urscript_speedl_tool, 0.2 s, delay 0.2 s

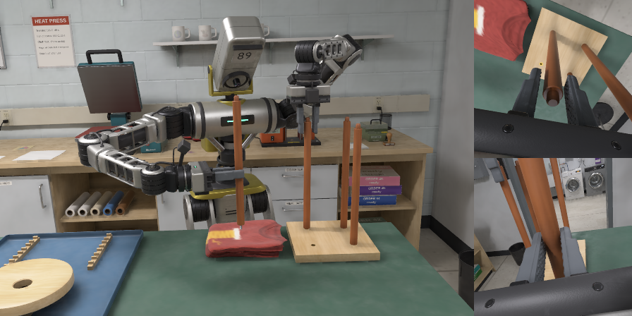R -7 303 1026, 98 0 20, 20 0 -98, 19. L 191 226 1178, 0 100 0, 99 0 15, 29. Base. Camera 553, -1 25 97, 100 3 0

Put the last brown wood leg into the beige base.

speedl(in_tool([0.000, 0.000, 0.000, 0.00, 0.00, 0.00]), a=5) # right
rq_move(255) # right
speedl(in_tool([0.002, -0.001, 0.001, 0.00, 0.00, -2.27]), a=5) # left
rq_move(188) # left
set_base([0.000, 0.000, 0.00])
